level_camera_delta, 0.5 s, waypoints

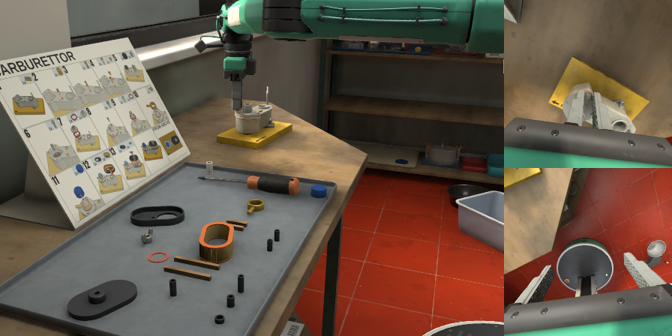R 337 145 1360, 0 100 0, 60 0 80, 110. L -35 309 1313, -1 100 0, 15 0 99, 13. Base. Camera 404, 0 34 94, 100 -1 0

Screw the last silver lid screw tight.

R500500500500500500500 L500505499500473500500 B500500500
